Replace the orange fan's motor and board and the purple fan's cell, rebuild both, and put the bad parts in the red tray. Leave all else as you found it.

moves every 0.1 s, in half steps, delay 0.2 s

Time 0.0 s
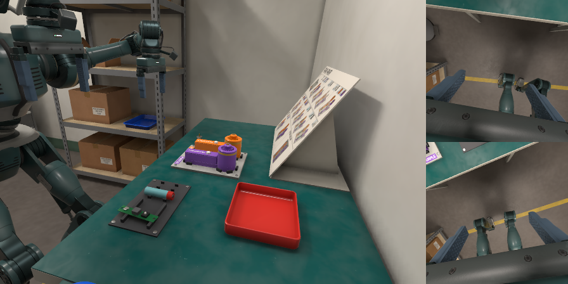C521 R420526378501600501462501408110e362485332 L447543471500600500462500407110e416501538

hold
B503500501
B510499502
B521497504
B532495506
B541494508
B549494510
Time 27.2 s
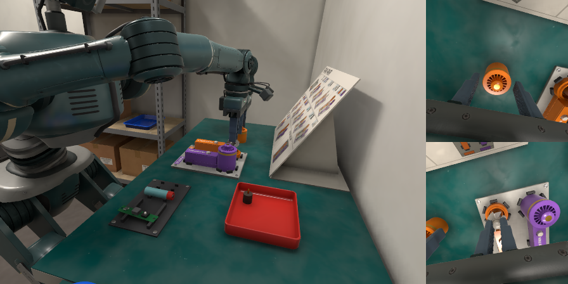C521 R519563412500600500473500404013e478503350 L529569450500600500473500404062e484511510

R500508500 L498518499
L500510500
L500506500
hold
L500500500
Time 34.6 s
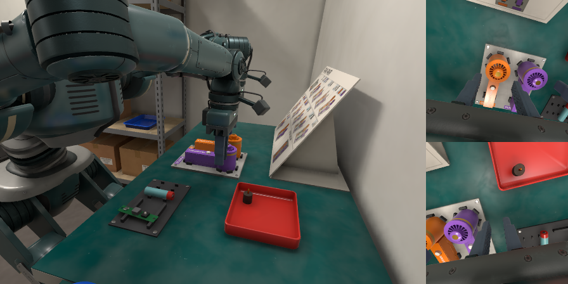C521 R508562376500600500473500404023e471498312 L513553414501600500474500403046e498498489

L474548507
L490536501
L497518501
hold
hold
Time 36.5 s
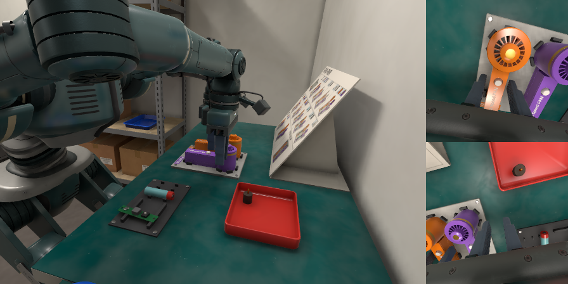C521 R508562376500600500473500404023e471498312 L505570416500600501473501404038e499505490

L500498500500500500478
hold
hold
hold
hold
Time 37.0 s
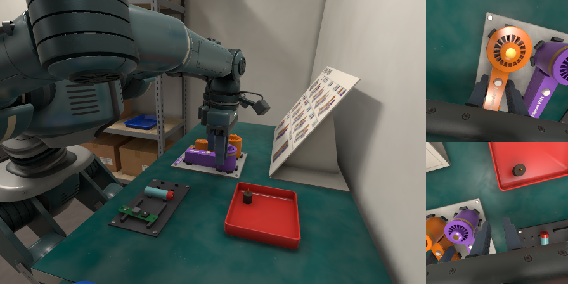C521 R508562377500600500473500404023e471498312 L505570416500600501474501404026e499505490

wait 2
L500500500499500497500
L500498500
L500496500499500494500
L500494500
L500492500498500492500
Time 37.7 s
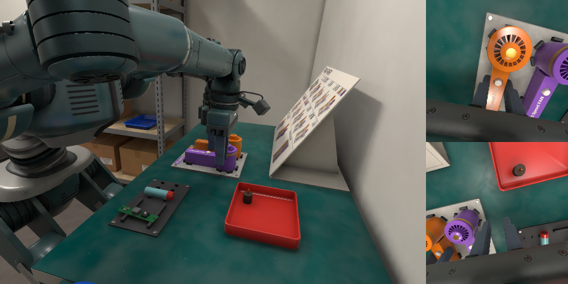C521 R509562376500600500473500404023e471498312 L505570416501600501474501404025e499505490

L500490500498500492500
L500490500498500492500
L500494500e497490501
L502490501501500506500
L500480500504500512500
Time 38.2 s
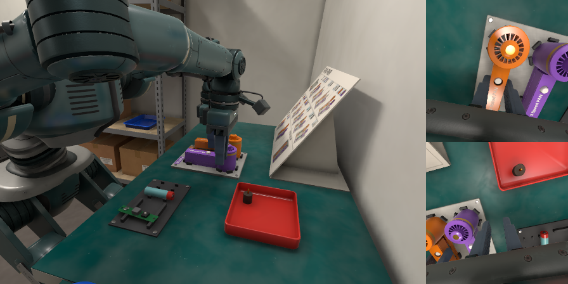C521 R508562377500600500473500404023e471498312 L505569416506600499474501404025e498504491

L498470499503500509500
L497468501
L497478501
hold
hold
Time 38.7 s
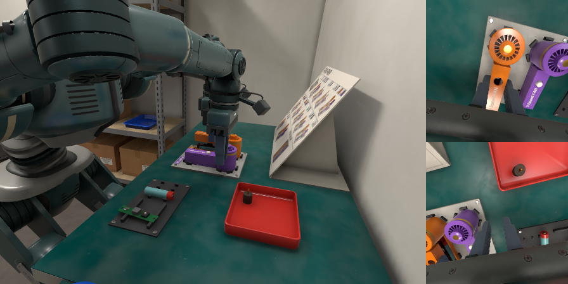C521 R508562376500600500473500404023e471498312 L504562416501600501474501404025e498501490

hold
R500486504 L503484507
R500474514 L505468518
R497468541 L510462547
R496470569 L516466579
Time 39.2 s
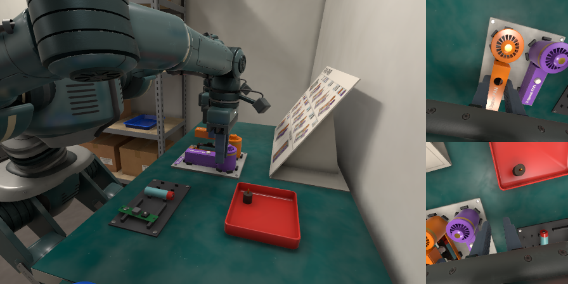C521 R508559378500600500473500404023e471496314 L505559418500600501473501404025e496500492

R496478588 L520480598e439520580
R496490595 L521496604e434528577
R495502597 L521516601e435536568
R494508594 L520534594
R495522585 L515558574
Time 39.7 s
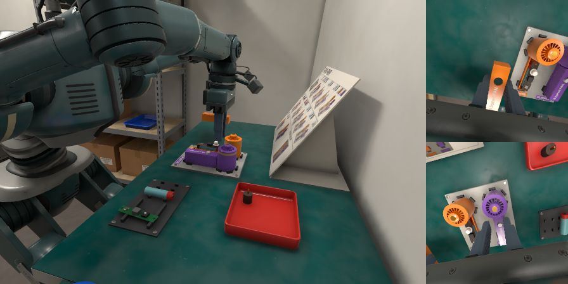C521 R507555400500600500473500404023e475495333 L510555443500600500473500404025e481507512

R497532572 L508574550
R498534544 L504564527500500500500
R500528519 L502544508
R501516506 L500522500
hold
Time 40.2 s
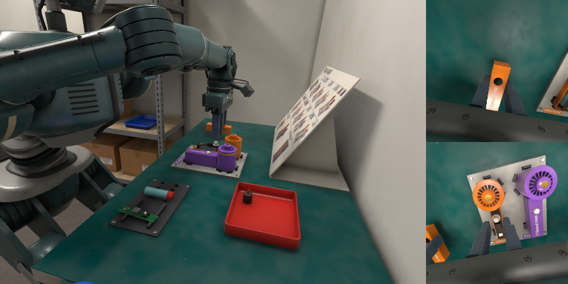C521 R507562416500600500473499404023e477500348 L512571455499600500474500404025e473515518

hold
hold
R498510499501500498500 L501508498499500497500
R497518498 L500516500498500496500
R497520498 L500516500
R498514499 L500512500
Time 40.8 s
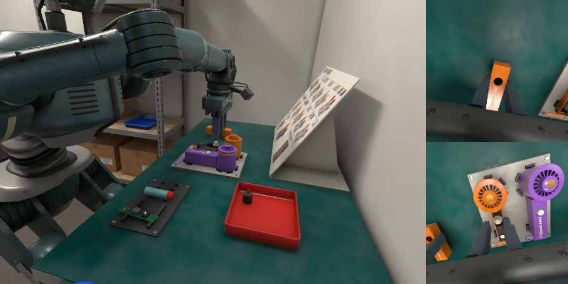C521 R506564416500600500473500404023e477501347 L512573454501600500473500404025e472516519

R500510500 L500510500
R501508498
hold
R500502500
R500500500500500500486 L500502500500500500513
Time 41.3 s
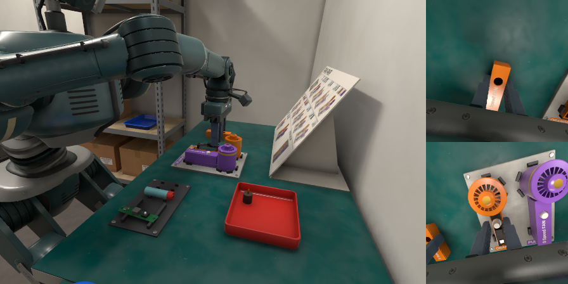C521 R506567416501600500473500404023e478502347 L512575455502600499474500404025e472516519

hold
hold
hold
R500498500 L500498500
R499484494 L500488500
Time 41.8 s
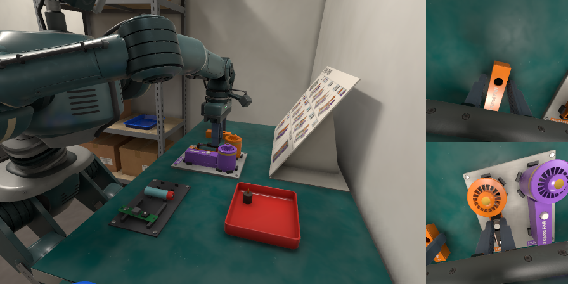C521 R506568416501600500473500404011e478502347 L512575455502600499474500404038e472516519

R492470483 L501474498
R479468455e492468450 L499458494
R467476426e488466419 L496448483500500500492
R460484407500502500500e484474402 L488454459
R458490402499504502500e478480398 L483466434
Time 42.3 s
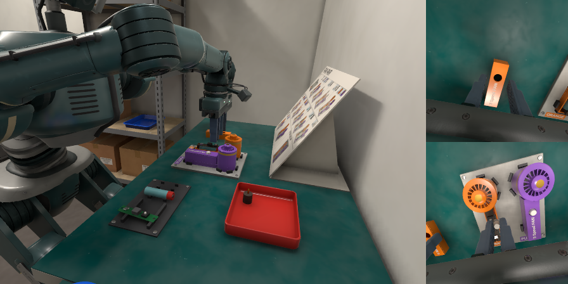C521 R503562409501600500473501404011e476496337 L512569454502600499474500404038e473514518

R457496401499504502500e469484400 L479480422e556462457
R455500400499504502500e464488401 L479490418499500502500
R455500400499506502500e457492401 L476496416
R457500401499506502500e450496404 L476500416499500502500
R455500400499506502500e443502404 L478504424501500503500
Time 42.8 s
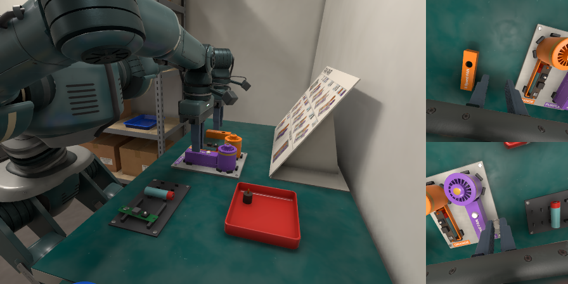C521 R491560383501600500469501405011e467492309 L507562435501600500474500404030e487505506

R455502400499506502500e435504406 L481506433
R455506400499506502500e427510410 L486508451499500502500
R457510401499504502500e421516416 L492510471
R460518407499504502500e422522426 L496506488
R465528418
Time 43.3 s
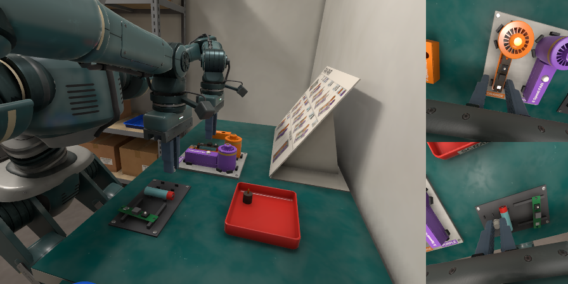C521 R479561356501600501464501407011e449495285 L502563418500600500474500404030e497502492

R475534443500502500500
R485532471
R494520491
R499508497
hold
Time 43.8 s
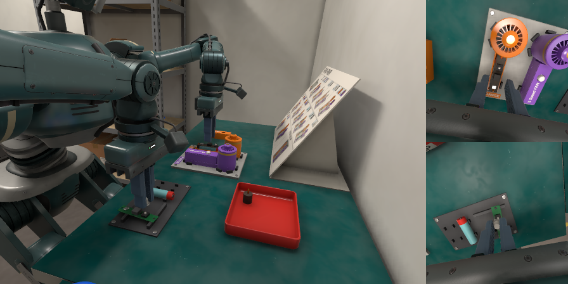C521 R472568340501600501462501407011e437501275 L502564417500600500474500404030e497502492

hold
R502506501498500499500 L502514501
R503512502499500497500 L502526501
R502514501 L500528500
R500510500 L498522499501500498500
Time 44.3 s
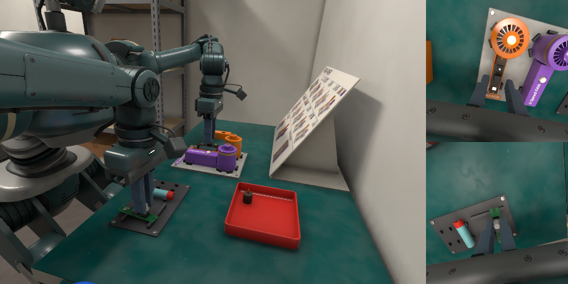C521 R472570340501600500462501407011e438501275 L502567417500600500474500404030e497503492

R500508500 L500516500
R500506500 L500510500
hold
L500502500
R500500500500500500512 L500500500500500500483
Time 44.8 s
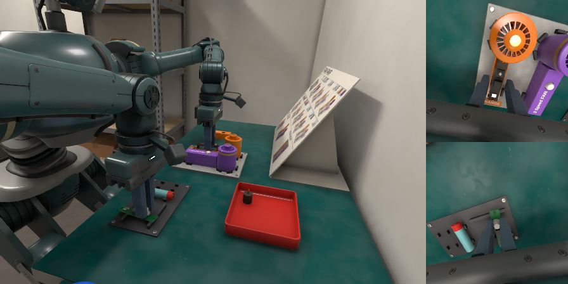C521 R473572340502600500462501407011e438503275 L502571417501600500474501404030e498504491

hold
hold
hold
R500498500 L502498501
R497486501 L502480501
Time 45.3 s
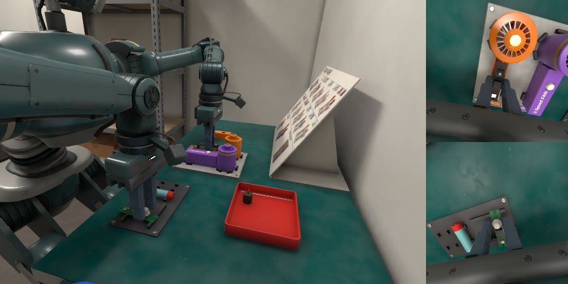C521 R473572340502600500462501407023e438503275 L502571417501600500474501404017e498504491

R493476503500500500507 L502458497
R480482509499500502500 L506434487
R471494512498500503500 L511424472
R478500508 L521444445
L529472421e529472421
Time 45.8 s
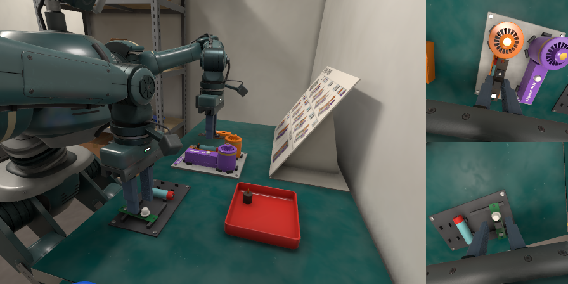C521 R469569342501600500462500407030e438501275 L503558415501600500474500403017e498499489

Re501494503 L534492406e533482405
L537498398e532492399
L538502396e525500397
L540504397e517502397
L540504397500498500500e510506395
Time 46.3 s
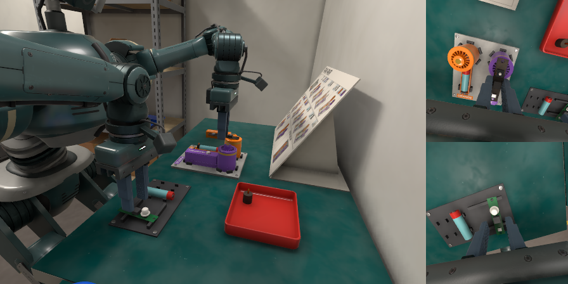C521 R468569342500600499462499407030e438500275 L512554390500600501474501404017e506495464

L540502397e503510395
L539502394498500499500e496514395
L540504397e488520393
L538508403498500499500e481524393
L533518415e476528401
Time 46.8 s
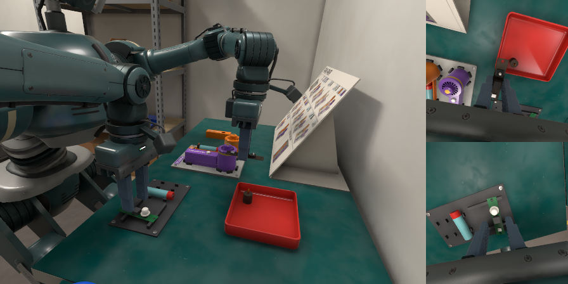C521 R468569342500600499462499407030e437500275 L522554362500600501474501403017e506498434

L524546437
L516572460
L511570483
L503550495
L500526500
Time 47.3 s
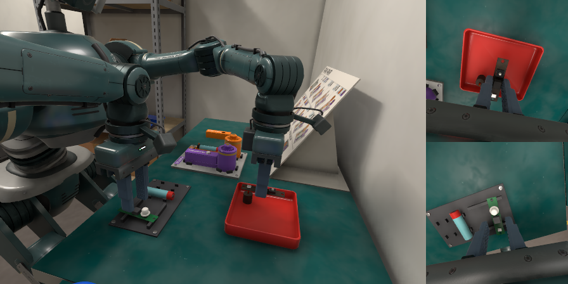C521 R468569342500600499462500407030e437500275 L528566347500600500474500403017e502509417

hold
L502500501
hold
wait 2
R500514500502498501500 L502510497
R500526500503498499500 L503522495498498499500
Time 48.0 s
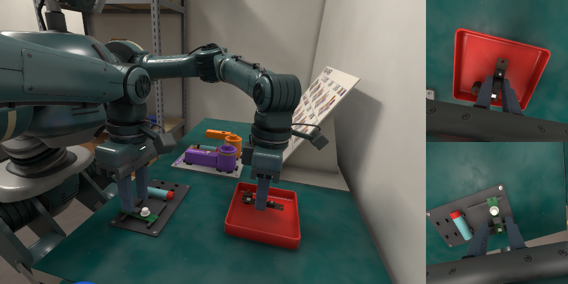C521 R468569342500600499462500407030e437500275 L528570347500600500474500403017e502510417

R500528500 L502528494
R499522502 L499524497
R499516502 L500518500
R500510500 L500512500
hold
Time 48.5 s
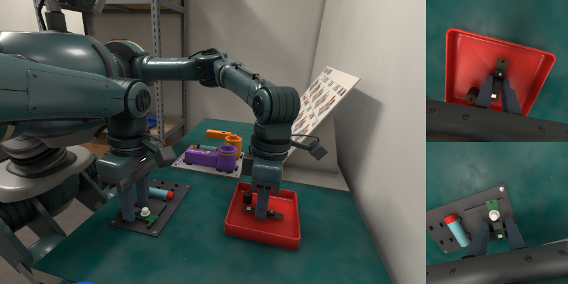C521 R468575342500600501463501407030e438503275 L529575346501600499475500403017e502514416

hold
R500500500500500500483 L500506500500500500513
hold
hold
hold
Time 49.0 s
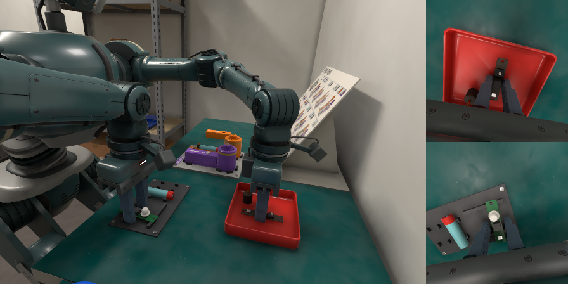C521 R468575342500600501463501407018e438504275 L528575345501600500475500403029e502514416

L499502502
R502490501 L499484502
R502476504 L500462504500500500508e500472504
R508464517 L498432518
R516460534 L496418540
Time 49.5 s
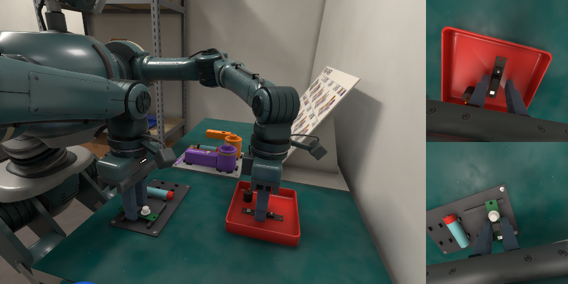C521 R468573342500600501463501407017e438503275 L528572346501600500475500403030e502511416

R525466554500498500500e550466544 L491428570
R529476566 L487450591
R533484571500498500500 L485470605e520468610
R532490573500498500500 L485486609e511476612
R531494574500498500500 L484494611e504484612
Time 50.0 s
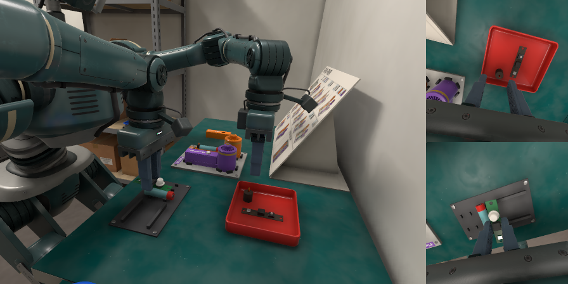C521 R474565357500600500464500407017e452495287 L526556365501600499475500403038e507499439

R532498573500496500500 L482498610501502503500e497492612
R533500574 L482500610e490498608
R533500574501496498500 L484502611e483504608
R532500573501496498500 L485502612e474504607
R532500573500496500500 L485500612
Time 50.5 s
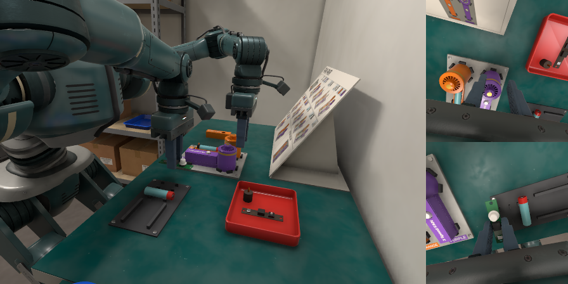C521 R483564377500600500467500406017e466494305 L521555395501600499474499403038e505497469

R532500573500496500500 L484500611
R533500574 L484502611
R533502574501498498500 L484502611
R532502573501496498500 L485502609
R532502573500496500500 L483508608e432528584
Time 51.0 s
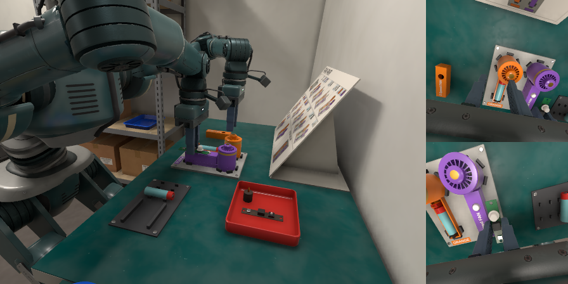C521 R492564397500600500470500405017e474496325 L517555425500600499474499403038e493502497

R530504572 L484518606e427532577
R527508565501498498500 L485536597503500499500
R525510554501498498500 L488550582
R518510538 L491550551
R511512524 L497542524
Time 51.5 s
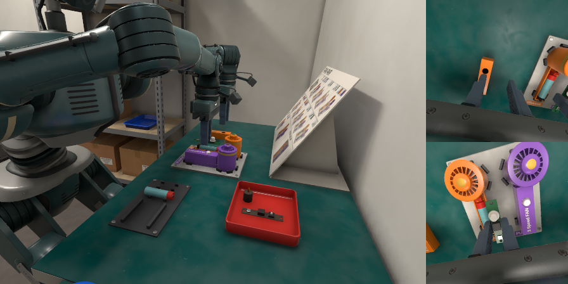C521 R500566415500600500472500404017e477500344 L513563452500600499474500403038e475512517

L498524506
hold
L500500500
R500500500
R500502500500498500500 L500502500
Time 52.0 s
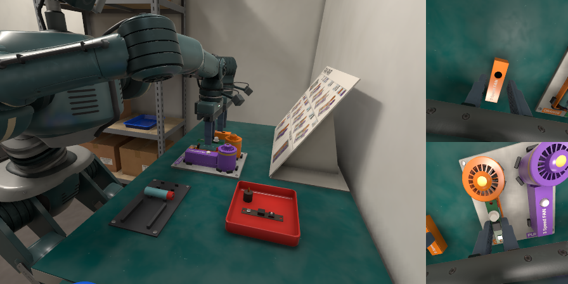C521 R501567418500600500472500404017e478502347 L512568455500600500474500403038e472514519

R500506500 L500512500
R499512497 L498524499502500501500
R501514498 L498528499
R500512500 L498524499
R499510502 L500516500
R500508500 L500510500
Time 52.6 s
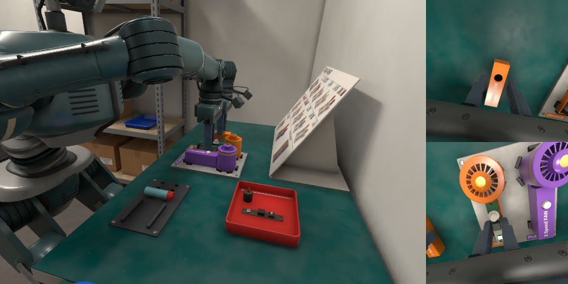C521 R501570417500600500473500404017e478503347 L512573454500600501474501403038e473515518

hold
hold
hold
R500502500500500500513 L500500500500500500478
hold
hold
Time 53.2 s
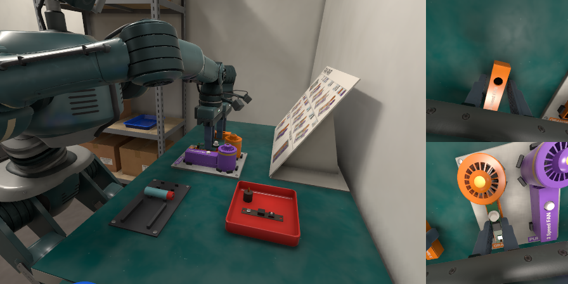C521 R501571417500600500473500404017e478504347 L512575455500600501474501403038e473516518

hold
R500500500
hold
R500490500 L502494501
R500472500 L500482500
R496460483e494470484 L500466493
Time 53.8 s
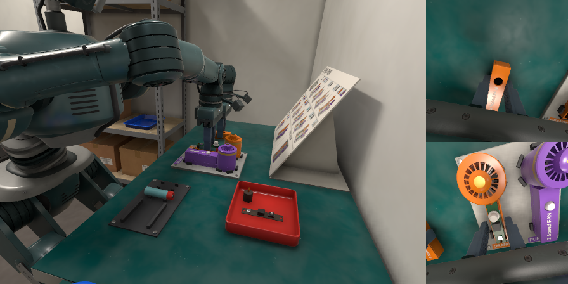C521 R501571417500600500473500404030e478504347 L512575455500600501474501403025e473516518

R489460457 L496450483
R482470432 L494444465e522472484
R475480410 L488450445
R471490398 L486464429499502502500
R471496393 L483480420
